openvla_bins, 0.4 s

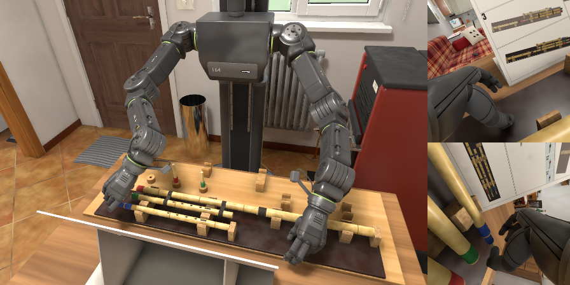R -271 167 773, -45 60 66, -34 58 -74, 14, tips 14 21 90, 14 58 92, 6 37 62, -9 35 54, -19 34 48. L 183 252 665, -35 77 54, 28 -46 84, 52, tips 13 -7 104, 20 -71 105, 5 -71 105, -8 -34 55, -18 -33 50. Base. Camera 632, -4 -82 -57

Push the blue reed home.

117 110 125 112 137 104 43 128 128 128 128 128 128 128 128 128 128 128 129 128 127 130 128 128 128 128 128 128 162 128 128 128 128 128 128 128 128 128 128 128 128 128 128 128 128 128 128
